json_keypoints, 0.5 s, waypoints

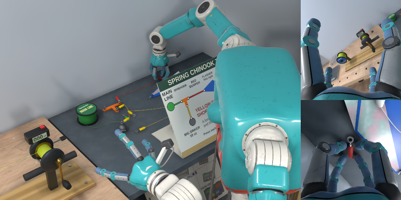R 323 -707 15, 0 -1 -100, 51 86 0, 27, tips 0 -20 123, 20 0 124, 0 20 123, -20 0 123. L 394 322 431, 66 -75 -7, -74 -67 5, 126, tips 0 73 123, 73 0 123, 0 -73 123, -73 0 123. Base. Camera 278 1261 1258, 4 -82 -57, -100 -3 -3
{"right": {"points": [322.6, -706.3, 135.1, 311.0, -727.2, 15.2, 334.6, -686.9, 15.0], "thumb": [0.0, -19.9, 123.3], "index": [20.3, 0.0, 123.6], "middle": [0.0, 20.2, 123.5], "ring": [-20.0, 0.0, 123.5]}, "left": {"points": [314.1, 411.6, 439.6, 339.2, 273.5, 434.4, 448.0, 370.8, 427.7], "thumb": [0.0, 72.7, 123.1], "index": [72.8, 0.0, 123.1], "middle": [0.0, -72.8, 123.1], "ring": [-72.8, 0.0, 123.1]}, "base": [0.0, 0.0, 0.000]}

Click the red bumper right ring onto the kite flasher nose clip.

{"right": {"points": [322.7, -706.1, 131.3, 314.0, -722.5, 11.4, 332.1, -691.6, 11.2], "thumb": [0.0, -14.9, 123.3], "index": [14.0, 0.0, 123.4], "middle": [0.0, 15.1, 123.3], "ring": [-13.9, 0.0, 123.5]}, "left": {"points": [314.2, 411.7, 439.6, 339.3, 273.6, 434.4, 448.1, 370.9, 427.7]}, "base": [0.2, 0.0, 0.000]}
